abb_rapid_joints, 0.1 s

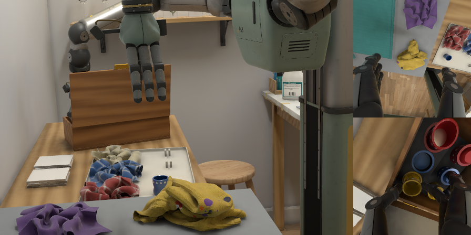R joints 99 51 -123 73 -66 12 -106, 579 -455 85, 1 0 -100, -77 -64 -1, 37, tips 0 -29 145, 23 78 145, 0 26 147, -23 78 145. L joints 148 48 -145 104 -76 32 -138, 495 380 331, -1 0 -100, 0 -100 0, 126, tips 0 76 145, 23 -74 147, 0 -74 147, -23 -74 147. Torso joints 716. Base. Camera 666 1471 511, -21 -95 -22, -97 22 -5
T_ROB_R: MoveAbsJ [98.6,51.1,-122.8,73.5,-65.6,11.8,-106.4], vmax, fine, tool0;
T_ROB_R: g_MoveTo 37.0;
T_ROB_R: Set_thumb [0.0,-28.9,144.8];
T_ROB_R: Set_index [23.0,78.1,144.7];
T_ROB_R: Set_middle [0.0,25.8,146.9];
T_ROB_R: Set_ring [-23.0,77.7,144.7];
T_ROB_L: MoveAbsJ [147.9,48.4,-145.2,104.2,-76.2,32.0,-138.4], vmax, fine, tool0;
T_ROB_L: g_MoveTo 126.1;
T_ROB_L: Set_thumb [0.0,75.7,144.9];
T_ROB_L: Set_index [23.0,-74.0,146.6];
T_ROB_L: Set_middle [0.0,-74.0,146.6];
T_ROB_L: Set_ring [-23.0,-74.0,146.6];
Set_torso [716.1];
Set_base [0.0,0.0,0.0];

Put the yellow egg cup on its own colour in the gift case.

T_ROB_R: g_MoveTo 37.9;
T_ROB_R: Set_thumb [0.0,-29.8,144.8];
T_ROB_R: Set_index [23.0,78.2,144.6];
T_ROB_R: Set_middle [0.0,26.0,146.6];
T_ROB_R: Set_ring [-23.0,78.2,144.8];
